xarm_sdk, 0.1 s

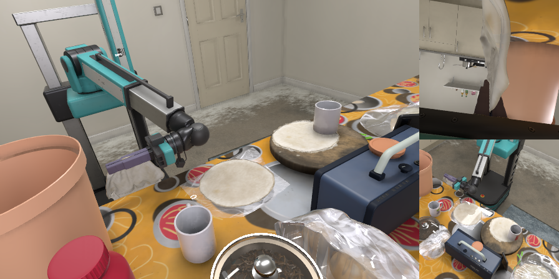R 694 -43 874, 0 -100 -3, 100 0 0, 2. Camera 1330 -21 1246, -79 35 -50, 47 87 -12
arm.set_servo_cartesian([693.9, -43.1, 874.4, -179.2, 88.4, 90.5])
arm.set_gripper_position(13)

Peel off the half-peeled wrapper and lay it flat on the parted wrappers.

arm.set_servo_cartesian([701.0, -42.7, 867.5, -178.9, 88.3, 90.8])
arm.set_gripper_position(0)
